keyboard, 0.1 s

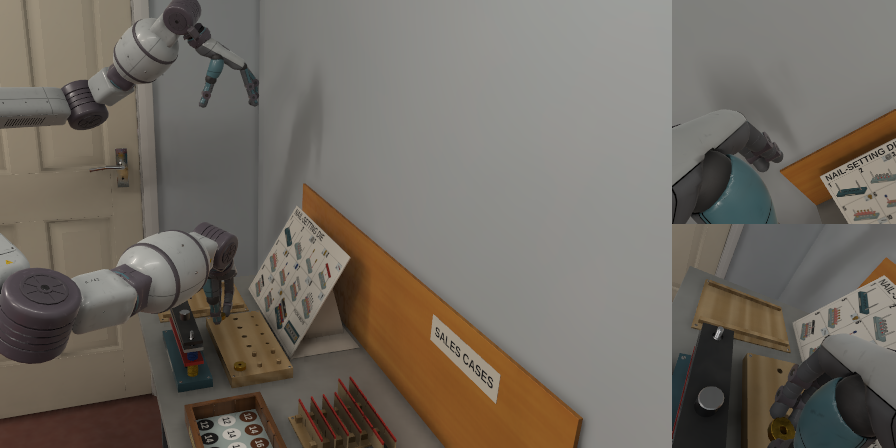R -248 751 1426, 1 100 0, 9 0 100, 20, tips 21 38 153, 34 78 155, 9 77 154. L -279 300 1807, 0 100 0, -89 0 -45, 119, tips 22 14 152, 30 -130 154, 6 -130 154. Base. Camera 888, 2 34 94, 100 -5 0

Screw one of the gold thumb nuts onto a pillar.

R> a15 r7 w11 q4 x15
